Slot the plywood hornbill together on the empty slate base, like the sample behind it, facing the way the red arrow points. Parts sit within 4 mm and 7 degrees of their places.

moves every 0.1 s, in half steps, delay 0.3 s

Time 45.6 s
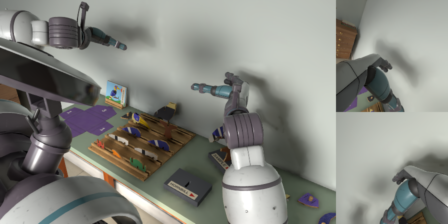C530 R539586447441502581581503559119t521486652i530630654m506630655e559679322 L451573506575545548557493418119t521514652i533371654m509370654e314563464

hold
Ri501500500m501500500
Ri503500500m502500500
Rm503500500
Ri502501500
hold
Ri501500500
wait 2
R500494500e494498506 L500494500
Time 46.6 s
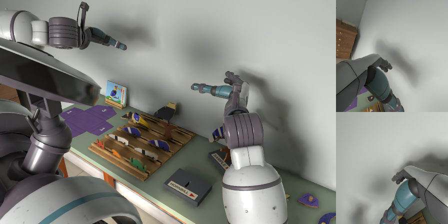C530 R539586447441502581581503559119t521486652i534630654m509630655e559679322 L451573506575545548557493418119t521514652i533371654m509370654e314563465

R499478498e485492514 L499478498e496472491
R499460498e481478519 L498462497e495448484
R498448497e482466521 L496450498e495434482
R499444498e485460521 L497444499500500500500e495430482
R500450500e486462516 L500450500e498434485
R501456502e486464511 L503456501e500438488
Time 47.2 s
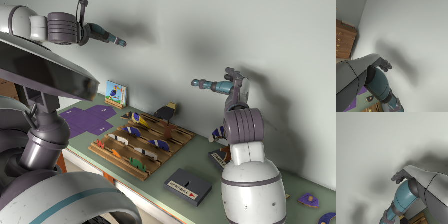C530 R539581447441501581581503559119t521486652i534630654m509630655e557677325 L451568506576544548557493418119t521514652i533371654m509370654e314557463

R501464502e484468508 L501462502e501442490
R501474502e479476501 L501472502e500450493
R501490502e482492502 L501490502e501470497
R501502502e491502504 Le502490499
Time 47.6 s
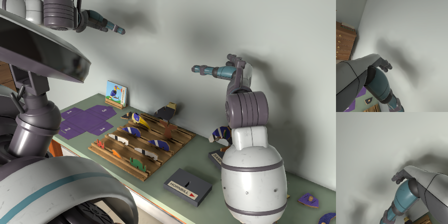C530 R538570447441501581581502559119t521486652i534630654m509630655e554669328 L450557505575544548557493418119t521514652i533371654m509370654e313543460

hold
hold
hold
B499500501
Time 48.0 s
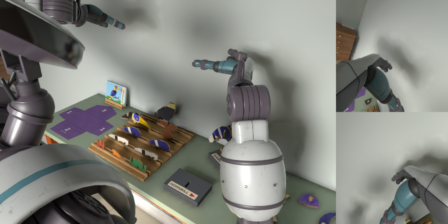C530 R539567447441502581581503559119t521486652i534630654m509630655e550666329 L451554506575545548557493418119t521514652i533371654m509370654e313536459

B492497504
B479492512
B464487520
B453483526
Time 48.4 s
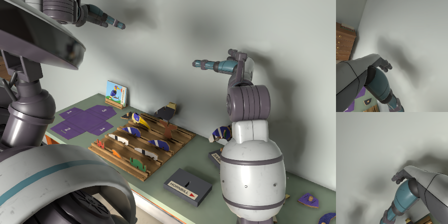C530 R539567447441502581581503559119t521486652i534630654m509630655e551666329 L451554506575544548557493418119t521514652i533371654m509370654e313536458

B447480529
B447480529
B452482526
L505504506i501500500 B463486521
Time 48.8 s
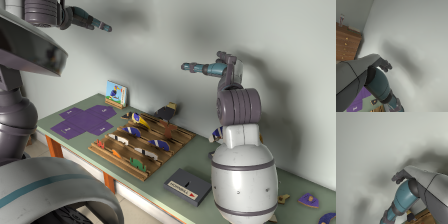C530 R527567441437502577577503563119t521486652i534630654m509630655e545666323 L436554495573545552561493421119t521514652i533371654m509370654e301536440

B476491514
hold
hold
hold
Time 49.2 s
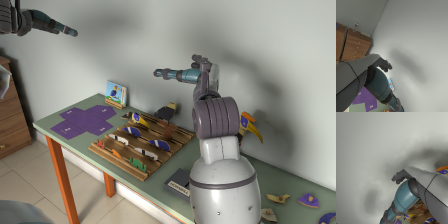C530 R509566428431501573573502569119t521486652i534630654m509630655e536666313 L414553474569544558567493426119t521514652i533371654m509370654e284536411

R502502505
hold
hold
hold
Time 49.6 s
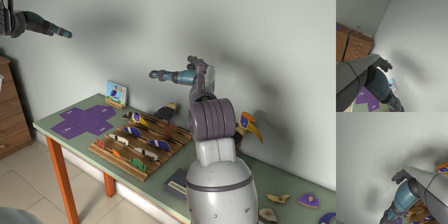C530 R507567428431502572572503569119t521486652i534630654m509630655e535666312 L412554474568545558568493427119t521514652i534371654m509370654e282536407

hold
hold
hold
hold
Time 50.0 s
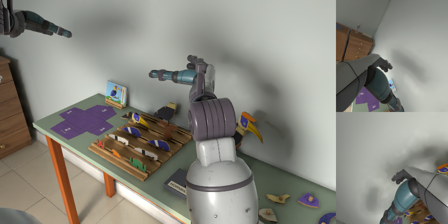C530 R507566427430502572572502569119t521486652i534630654m509630655e535666312 L412554473568544558567493427119t521514652i534371654m509370654e282536407

E493504
E477511
E465517
E468516
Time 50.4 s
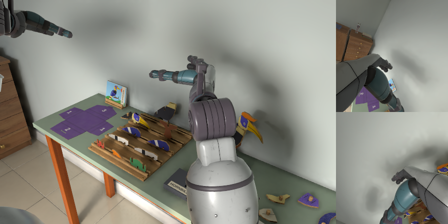C530 R507567428430502572572502570119t521486652i534630654m509630655e535666312 L412554473568544558567493427119t521514652i534371654m509370654e282536407

hold
hold
hold
hold
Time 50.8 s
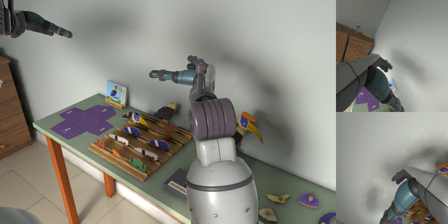C530 R507567428430502572572503569119t521486652i534630654m509630655e535666312 L412554473568544558567493427119t521514652i534371654m509370654e282536407

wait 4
L502504499497500499500
L505510497495502496500
L507516496490504492500e496510500
L510522494486504490500e496508500
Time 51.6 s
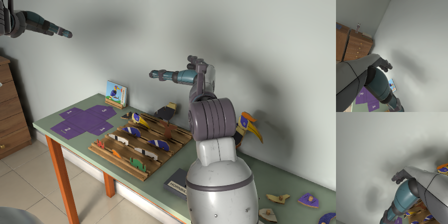C530 R507567428430502572572503570119t521486652i534630654m509630655e535666312 L412554473568544558567493427119t521514652i534371654m509370654e282536407

L513524491482506487500e496512500
L517530489480508484500e494520502
L519532485476508482500e492520503
L523534480473508480500e493522504
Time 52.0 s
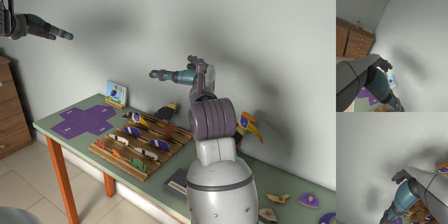C530 R507567428430502572572502570119t521486652i534630654m509630655e535666312 L413557472571545554565485426119t521514652i534371654m509370654e281538408

L527536476468508476500e493524504
L531534471466508472500e492528505
L533530467462510470500e492530505
L536528463458510468500e490534506
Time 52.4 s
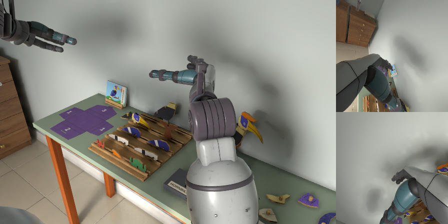C530 R507567428430502572572502570119t521486652i534630654m509630655e535666312 L418564468580543542558464427119t521514652i534371654m509370654e280541408

L538524459455508463500e490538506
L542516454452506459500e491540508
L543506451449506457500e494542509
L544496453443506456500e495542510
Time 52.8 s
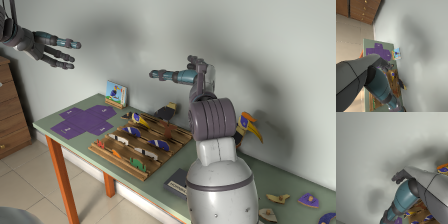C530 R507567428430502572572502570119t521486652i534630654m509630655e535666312 L426570461591533526542433439119t521514652i534371654m509370654e278547409

L542486454441506452500e495548510
L540478458438504452500e497554514
L537466465434502449500e497554514
L533456474432500449500e504554517
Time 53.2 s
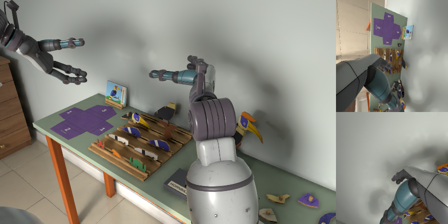C530 R507567428430502572572503570119t521486652i534630654m509630655e535666312 L435570450598511515515406469119t521514652i534371654m509370654e277555411

L529450482430498450500e502558518
L523448492427496449500e504556517
L519446507424494451500e506560520
L513446520421494451500e512560523
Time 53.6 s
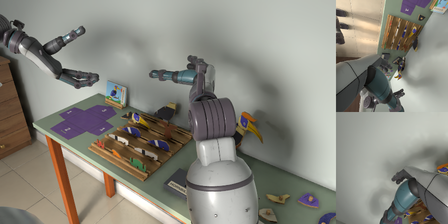C530 R507567428430502572572502570119t521486652i534630654m509630655e535666312 L443562443597481517479404516119t521514652i534371654m509370654e277564413

L507450533419494452500
L505458544419492455500
L503470553416490458500
L501484561416490461500
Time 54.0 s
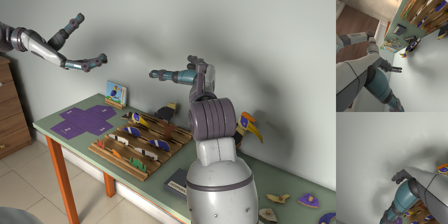C530 R507567428430502572572502569119t521486652i534630654m509630655e535666312 L446550444585464538447440560119t521514652i534371654m509370654e278575417

L502500565415490464500
L503516567415490467500e524550523
L505530568415490471500e524550523
L508546564416490476500e530550524
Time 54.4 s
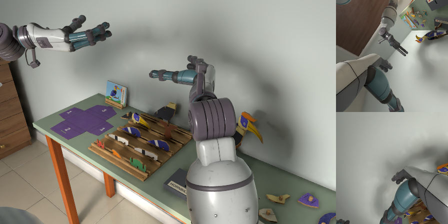C530 R507567428430502572572503569119t521486652i534630654m509630655e535666312 L446544456571472565433502574119t521514652i534371654m509370654e281585421

L509558556416488480500e528544522
L513570546418490483500
L517576537421490489500
L519584526424490492500
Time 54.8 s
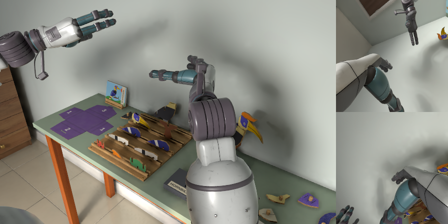C530 R507567428431502572572502569119t521486652i534630654m509630655e535666312 L446551471563505578435558549119t521514652i534371654m509370654e286595426

L520588516426490495500
L519592507425488498500
L516592499427488501500
L513588491432488505500
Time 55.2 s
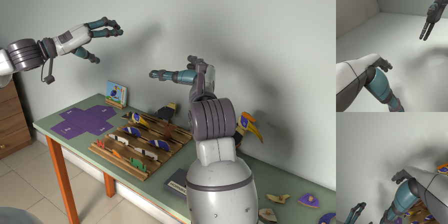C530 R507567428431502572572503569119t521486652i534630654m509630655e535666312 L449569479560543567440580502119t521514652i534371654m509370654e293602430

L511582484439488508500
L509574477444488509500
L506570472448490512500
L506560468454492513500e527508516
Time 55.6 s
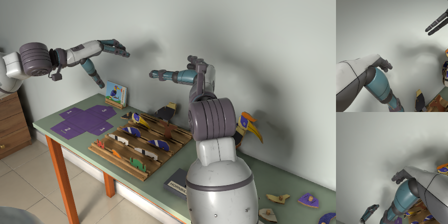C530 R507567428431502572572503569119t521486652i534630654m509630655e535666312 L453590478555573540441568456119t521514652i534371654m509370654e299608434

L505552466458492513500
L502548466463494512500
L500542467468496513500
L499534469473496513500
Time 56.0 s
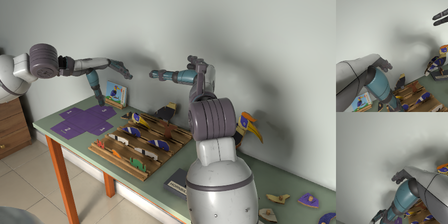C530 R507567428430502572572503569119t521486652i534630654m509630655e535666312 L454606471547588513441541430119t521514652i534371654m509370654e305612437

L500526474478496510500
L498520478482498509500
L498516482485500507500
L499512487489500505500
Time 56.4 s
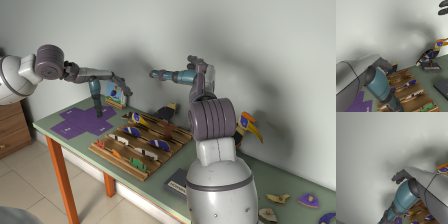C530 R507567428430502572572503569119t521486652i534630654m509630655e535666312 L454615463538592492442517421119t521514652i534371654m509370654e310614440

L499508491
hold
L500500500498500501500
hold
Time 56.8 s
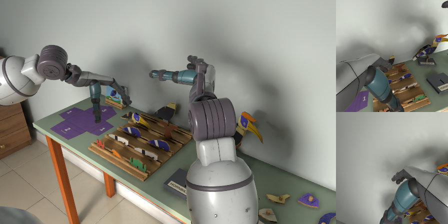C530 R507567428430502572572503569119t521486652i534630654m509630655e535666312 L453619459534592482442506419119t521514652i534371654m509370654e312615440

hold
R506508494499500498500t500501500i500496501m500499500 L509502504502500503500t500499500i500504501m500501500
R513518487498500497500t500504501i500493501m500496500 L520506509507500507500t500496501i500507501m500504500
R525536477498500494500t500507501i500490501m500492500 L539512516511500514500t500493501i500510501m500508500
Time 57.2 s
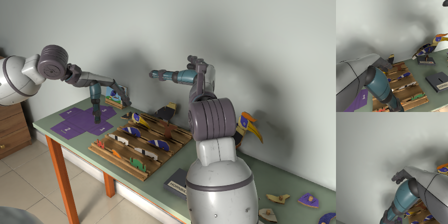C530 R507567428430502572572502569119t521486652i534630654m509630655e535666312 L453619458533592481442504419119t521514652i534371654m509370654e312615441

R536550467498500489500t500509501i500490500m500490500 L555516522516500521500t500491501i500510500m500510500
R545562459497500488500t500510501i500490500m500489500 L570522529519500526500t500490501i500510500m500511500
R547568455494500487500t500511500i500490500m500489500 L578524533521500529500t500489500i500510500m500511500e622504543
R549572454494500487500t500511500i500490500m500489500 L581526534524500530500t500489500i500510500m500511500e626496538
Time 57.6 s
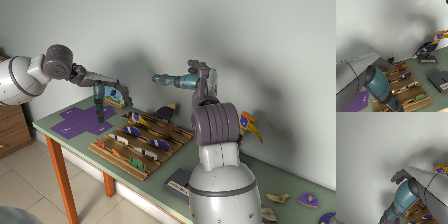C530 R510571425431504572572501569113t522490653i534622655m509626654e536667306 L457621460529595485442504419113t522510653i534378655m509374654e320617444

R548570453496500486500t500510500i500490500m500489500 L581524534525500532500t500490500i500510500m500511500e625492532
R548570453496498486500t500510500i500489500m500490500 L581526534525500532500t500490500i500511500m500511500e622488524
R548570453496498486500t500510500i500489500m500490500 L579526535524498530500t500490500i500511500m500510500e618484517
R551572453496500486500t500510500i500489500m500489500 L579528535524498530500t500490500i500511500m500510500e609484511
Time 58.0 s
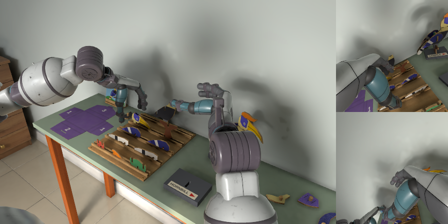C530 R520585416432513572572497569085t522504653i534608655m509612654e538670286 L472626468509600498441504419085t522496653i534392655m509388654e345619452

R549572454496500486500t500509500i500489500m500489500 L576530534523500528500t500490500i500511500m500511500
R549572454493500485500t500509500i500494500m500489500 L574530534520502523500t500491500i500511500m500511500
R548572453493500485500t500510500i500495500m500495500 L571532533517500520500t500490500i500506500m500511500
R548570453496500486500t500508500m500495500 L565534532514500515500t500490500i500506500m500505500
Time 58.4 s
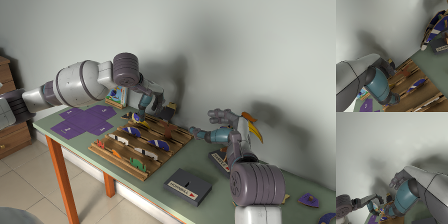C530 R530601406434522571572491569060t522516653i534595655m509598655e536671264 L488631476487598514441504420060t522484653i534406655m509402655e370616456

R547570455496500486500t500506499i500494499m500495499e475498435 L558536527509500511500t500490500m500505500e561494492
R543570460495500484500t500500499i500499500m500499500 L543532522507502507500t500498499i500504499m500503499
R534570468495500484500t500502500i500499500m500499500 L530526517507502503500t501487497i499508498m500510498
R521568484494500483500t500500501i500502500m500501500 L515522509t500498500i500500499m500502500
